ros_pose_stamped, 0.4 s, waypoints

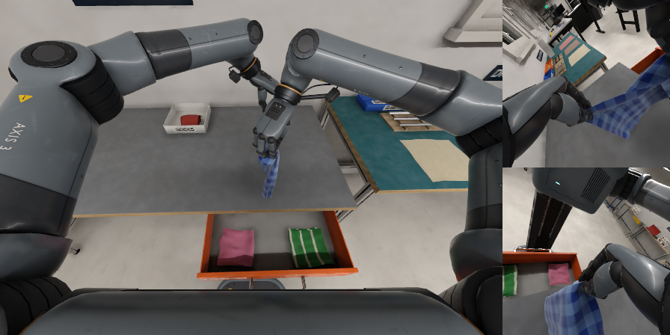R 441 -57 1079, -1 0 -100, -74 67 0, 0, tips 13 37 123, 24 49 124, 6 53 125, -13 47 121. L 635 -60 1077, 0 -1 -100, 0 100 -1, 0, tips 16 -42 124, 24 -53 125, 6 -52 126, -13 -48 121. Base. Head 0 52. Camera 125 0 1419, 62 0 -79, 0 -100 0
right_pose: {position: {x: 0.4415, y: -0.0570, z: 1.0788}, orientation: {x: 0.407, y: -0.913, z: -0.001, w: 0.002}}
right_gripper: {position: 0.0000}
right_thumb: {thumb_x: 0.0133, thumb_y: 0.0374, thumb_z: 0.1235}
right_index: {index_x: 0.0236, index_y: 0.0485, index_z: 0.1243}
right_middle: {middle_x: 0.0056, middle_y: 0.0533, middle_z: 0.1255}
right_ring: {ring_x: -0.0126, ring_y: 0.0474, ring_z: 0.1212}
left_pose: {position: {x: 0.6354, y: -0.0604, z: 1.0768}, orientation: {x: 0.000, y: 1.000, z: -0.003, w: 0.002}}
left_gripper: {position: 0.0000}
left_thumb: {thumb_x: 0.0163, thumb_y: -0.0425, thumb_z: 0.1240}
left_index: {index_x: 0.0240, index_y: -0.0528, index_z: 0.1253}
left_middle: {middle_x: 0.0056, middle_y: -0.0520, middle_z: 0.1256}
left_ring: {ring_x: -0.0126, ring_y: -0.0478, ring_z: 0.1209}
base: {forward: 0.0000, left: 0.0000, turn_left: 0.000}
head: {pan: -0.002, tilt: 0.908}

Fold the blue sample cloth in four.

right_pose: {position: {x: 0.4454, y: -0.0078, z: 1.0789}, orientation: {x: 0.278, y: -0.961, z: -0.004, w: 0.002}}
right_thumb: {thumb_x: 0.0185, thumb_y: 0.0543, thumb_z: 0.1172}
right_index: {index_x: 0.0228, index_y: 0.0396, index_z: 0.1200}
right_middle: {middle_x: 0.0056, middle_y: 0.0469, middle_z: 0.1223}
right_ring: {ring_x: -0.0121, ring_y: 0.0474, ring_z: 0.1212}
left_pose: {position: {x: 0.6397, y: -0.0122, z: 1.0779}, orientation: {x: -0.009, y: 1.000, z: 0.001, w: 0.004}}
left_thumb: {thumb_x: 0.0191, thumb_y: -0.0609, thumb_z: 0.1167}
left_index: {index_x: 0.0230, index_y: -0.0407, index_z: 0.1204}
left_middle: {middle_x: 0.0056, middle_y: -0.0450, middle_z: 0.1221}
left_ring: {ring_x: -0.0132, ring_y: -0.0485, ring_z: 0.1209}
head: {pan: 0.000, tilt: 0.908}
